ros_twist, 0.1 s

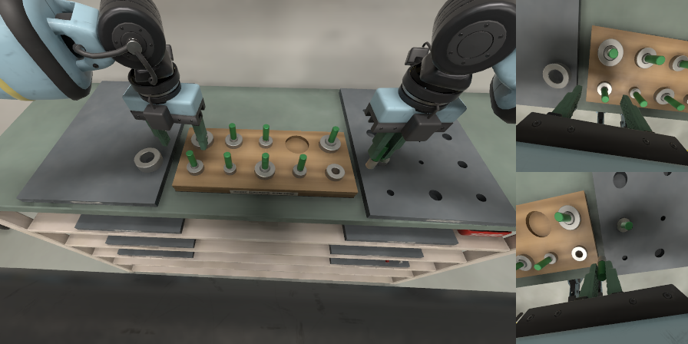R 456 -214 120, 2 0 -100, 6 -100 0, 14. L 478 166 105, 3 -1 -100, -9 -100 1, 70. Base. Head 3 56. Camera 185 3 438, 56 2 -83, 4 -100 0

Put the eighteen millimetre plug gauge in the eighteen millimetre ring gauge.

right_twist: {linear: {x: 0.014, y: 0.128, z: -0.001}, angular: {x: 0.00, y: -0.06, z: 0.13}}
right_gripper: {position: 0.000}
left_twist: {linear: {x: 0.007, y: 0.228, z: -0.004}, angular: {x: 0.02, y: 0.08, z: 0.26}}
left_gripper: {position: 0.070}
cmd_vel: {linear: {x: 0.000, y: 0.000}, angular: {z: 0.00}}
head: {pan: 0.00, tilt: 0.00}
